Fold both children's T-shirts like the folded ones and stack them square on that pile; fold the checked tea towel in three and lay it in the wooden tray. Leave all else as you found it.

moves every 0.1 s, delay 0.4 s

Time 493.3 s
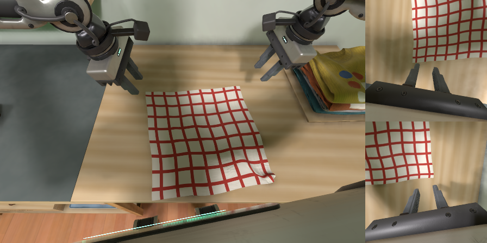C558 R555588346476596513478482596034e617524287 L470584332525595517489520403034e400511284 E490558

L499501502
hold
hold
R494504504499499499494 L505504503498501501494
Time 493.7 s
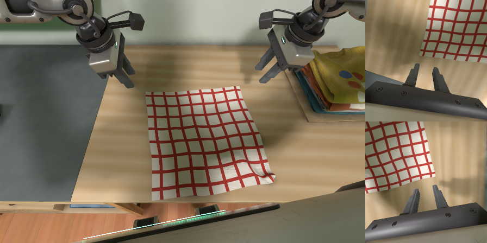C558 R555588344478597513491485598034e617523287 L465588340520597515508514401034e403513286 E490558

R488509509497499497500 L510509507496502503500
R484515513495499495500 L515515510495502505500
R483519514494499494500 L516519511493503506500
R485522512494499493500 L515522509493503506500
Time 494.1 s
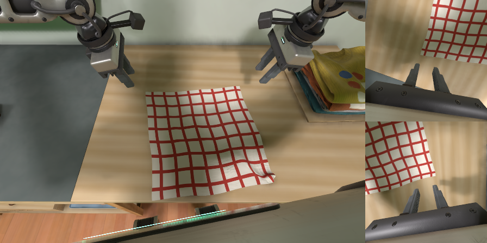C558 R555588344479597513492485599034e617523287 L465588341519597515510514401030e403513286 E490558

R488524509494499492500 L513524507493503506500
R491526506495499493500 L510526505495502506500
R494527503497499494500 L507527503496501506500
R498524502498500494500 L504524502497500506500
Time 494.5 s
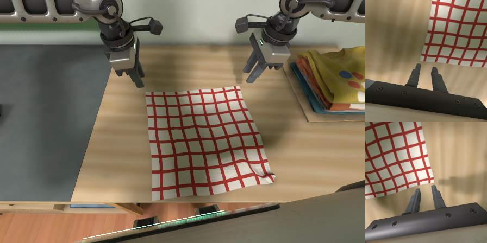C558 R548595350487599505489494599028e608524298 L471595345512599505505505400028e414517293 E490558

R499519501498500496500 L503519501498500504500
R500510500499500498500 L502511500
L500504500
R500500500
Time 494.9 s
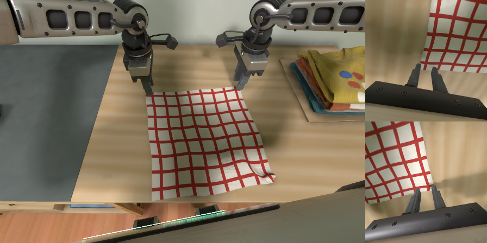C558 R545606352497600498488502599028e598527307 L475606347503600497503497400028e426525298 E490558

hold
hold
R500503501 L500503500501500501500
R500505501500500499500 L499505499
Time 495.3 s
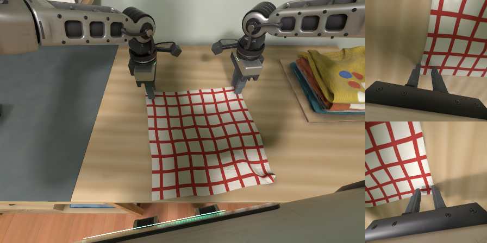C558 R544610352500600496488504599028e595529309 L476610347501600496503496400028e431528299 E490558

R500504500
R500502500 L500502500
hold
L500500500
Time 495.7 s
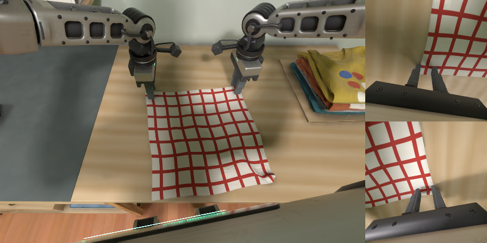C558 R544611352500600497488503599028e595530309 L475611347500600497503497400028e431528299 E490558

hold
hold
R500499499
hold
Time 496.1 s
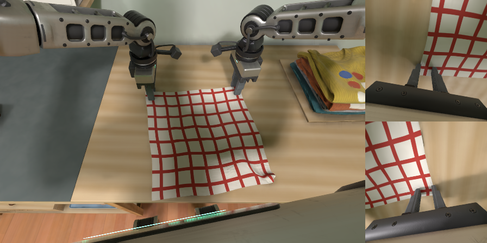C558 R544612352501600496488504599028e594530309 L475612347500600497503497400028e431529299 E490558

hold
R500500500
hold
hold
R500501500 L500501500
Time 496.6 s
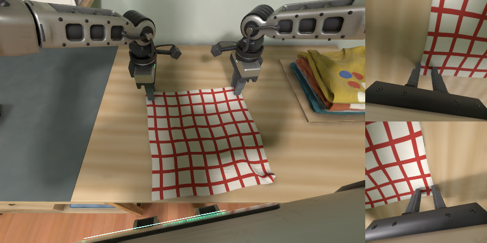C558 R544612352501600496488504599028e594530309 L475612347500600497503497400028e431529299 E490558

R500502500 L500502500
hold
R500502500 L500502500
hold
R500502500 L500502499
R500502500
R500503499 L500502500
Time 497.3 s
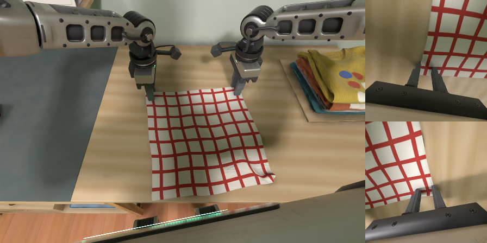C558 R544612352501600496488504599028e594530309 L475612347500600497503497400028e431529299 E490558

hold
hold
R500503500500500500494 L500502500500500500494
hold
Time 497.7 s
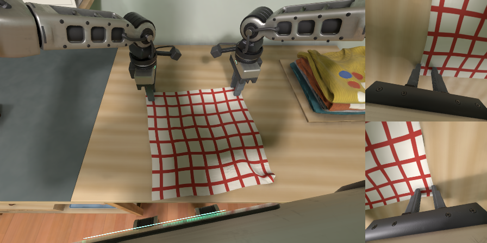C558 R544613352501600497488503599028e594531309 L475613347500600497503497400028e431529299 E490558

L500503500499500500494
R500503499499500500494
L500503499500500500494
R500503499499500500494
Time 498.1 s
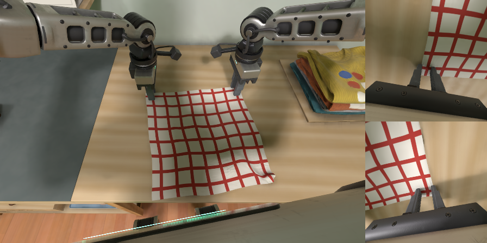C558 R544613352501600498488503599022e594531309 L475613347500600498503498400022e431529299 E490558

L500503499499500501497
R500503499499500500497
L500503499499500500497
R500503498500500500497
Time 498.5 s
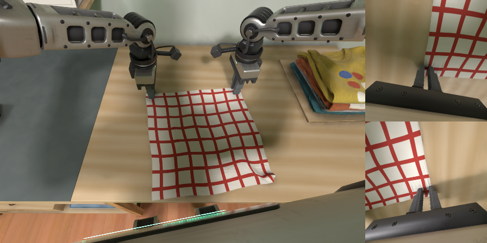C558 R544613352500600497488503599010e594531309 L475613347500600498503498400010e431530299 E490558

hold
R501503499
L500504499
hold
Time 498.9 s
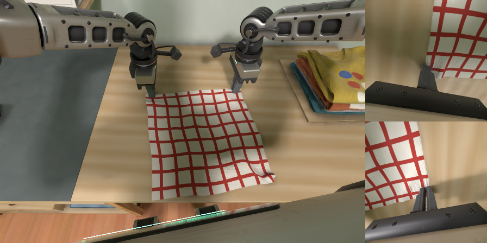C558 R544613352500600497488503599000e594531309 L475613347500600497503497400000e431530299 E490558

hold
R501504499
hold
L500503499
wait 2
R501501499 L500500499501500500500
R501498499500500500500 L500497499
R501495499501500500500 L500495499502500500500
R501493500 L500493500
R500495500501500500500
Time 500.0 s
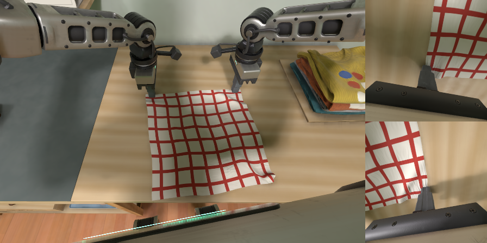C558 R544613352500600498488502599000e594531309 L475613347500600497503497400000e431530299 E490558

L500498500
hold
hold
R500499499500500500538 L500500498500500500538
